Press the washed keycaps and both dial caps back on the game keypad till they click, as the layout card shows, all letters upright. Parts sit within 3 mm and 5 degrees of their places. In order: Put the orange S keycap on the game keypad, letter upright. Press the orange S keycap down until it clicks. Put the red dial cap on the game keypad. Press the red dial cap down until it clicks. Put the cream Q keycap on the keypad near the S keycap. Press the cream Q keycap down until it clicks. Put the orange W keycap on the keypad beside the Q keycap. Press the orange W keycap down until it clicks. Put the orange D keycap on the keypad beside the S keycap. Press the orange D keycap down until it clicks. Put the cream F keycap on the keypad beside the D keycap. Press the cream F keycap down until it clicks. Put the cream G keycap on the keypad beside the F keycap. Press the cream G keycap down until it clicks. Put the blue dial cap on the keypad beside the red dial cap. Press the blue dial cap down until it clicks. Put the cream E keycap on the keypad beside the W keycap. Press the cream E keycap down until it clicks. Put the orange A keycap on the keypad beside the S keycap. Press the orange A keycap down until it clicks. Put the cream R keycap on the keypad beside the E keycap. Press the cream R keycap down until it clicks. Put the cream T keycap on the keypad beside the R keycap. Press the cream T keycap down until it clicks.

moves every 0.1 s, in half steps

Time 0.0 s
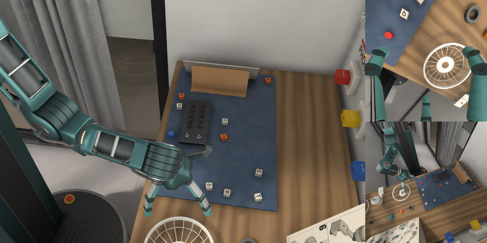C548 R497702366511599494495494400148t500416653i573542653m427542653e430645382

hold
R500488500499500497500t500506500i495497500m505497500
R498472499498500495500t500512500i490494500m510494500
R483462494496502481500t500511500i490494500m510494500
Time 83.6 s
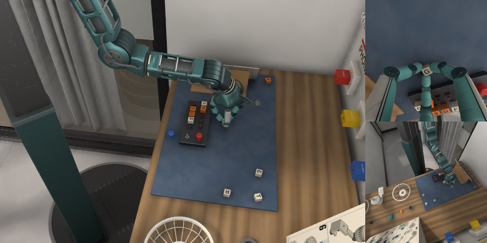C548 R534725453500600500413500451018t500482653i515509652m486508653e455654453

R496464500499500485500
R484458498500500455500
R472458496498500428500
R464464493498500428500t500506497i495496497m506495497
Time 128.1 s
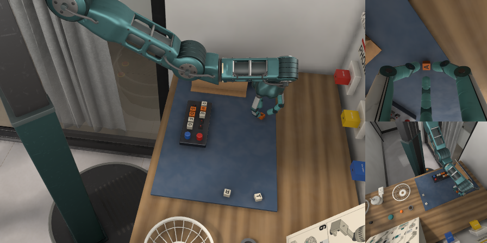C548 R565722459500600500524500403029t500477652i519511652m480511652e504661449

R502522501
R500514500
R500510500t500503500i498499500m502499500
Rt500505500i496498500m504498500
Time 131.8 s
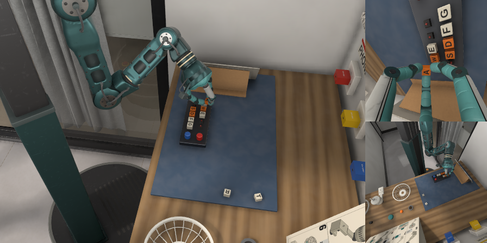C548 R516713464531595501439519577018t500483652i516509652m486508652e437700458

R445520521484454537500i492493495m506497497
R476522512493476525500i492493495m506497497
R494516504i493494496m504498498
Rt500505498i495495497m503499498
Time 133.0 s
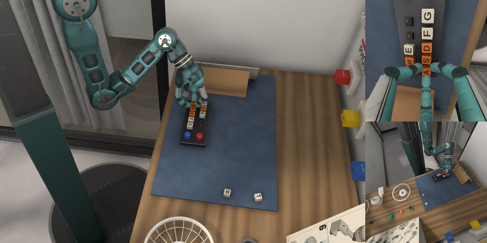C548 R508720467512599498421511560018t500483652i516509652m485508652e435700458

Ri493494496
R500502500i493494497
Ri494494497
Ri494494497
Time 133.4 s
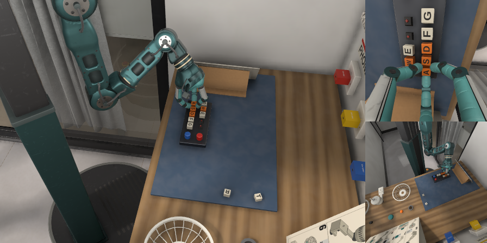C548 R508720467512599498421511560018t500483652i515509652m486508652e435700458

Ri494494497
Rt500504498i495495497m503499499
Rt500501499i498498499m501500499
Rt500499500i501500500m499500500
R500500500t500499500i501501500m499501500
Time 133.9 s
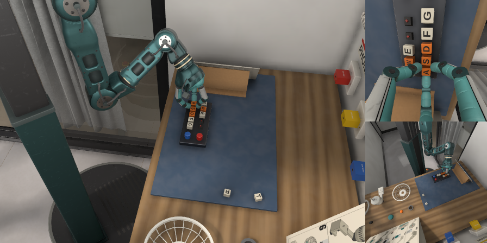C548 R508720467512599498421511560020t500482652i516509652m485509652e435700458

Rt500498500i502501500m498501500
Rt500498500i502501500m497501500
Rt500497500i503502500
Rt500497500i502501500
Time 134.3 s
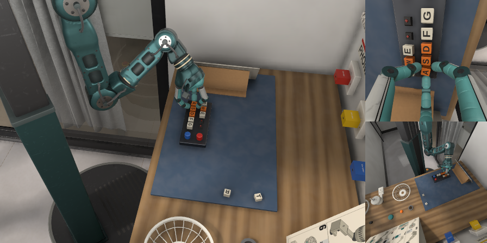C548 R508720467512599498421511560024t500480652i518511652m483510652e435700458

Rt500497500
R500496500t500497500
R502490501501500503500t500497501
R504486501501500513500
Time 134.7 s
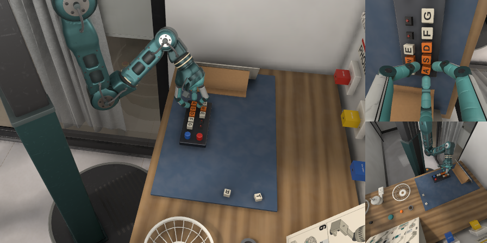C548 R508719467511599499421509560027t500477652i519511652m482510652e436700458

R506484502501500524500m499501500
R506488502503500520500t500501500
Rt500501500m499501501
hold
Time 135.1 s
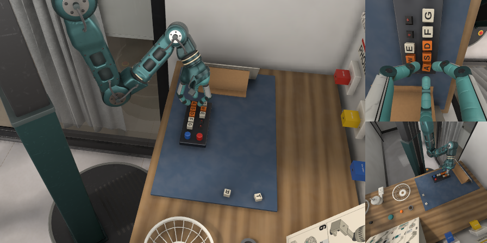C548 R508717467500600500420499561028t500477652i519511652m481511652e445699461

hold
hold
R500500500500510500500t500503500i498499500m503499500
R500500500500520500500t500505500i496498500m505497500
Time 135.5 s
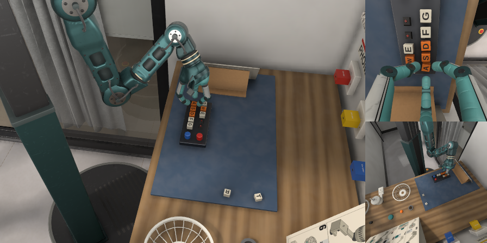C548 R508717467500600500422500563027t500478652i519511652m481511653e445699461

Rt500505500
R500500500498506499500t500505500i496498500m505497500
Rt500505500i496498500m505497500
R500500500500500500500t500505500i496498500m505497500
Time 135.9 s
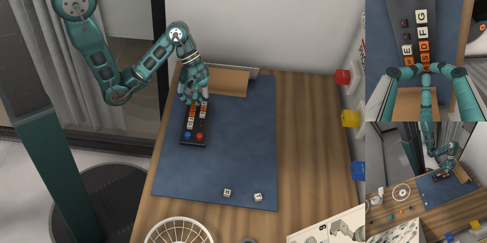C548 R508717467500600500427500568014t500485653i514508652m488507653e446699461

Rt500505500i496498500m505497500
Rt500505500i496498500m505497500
Rt500505500i496498500m505497500
Rt500505500i496497500m505497499
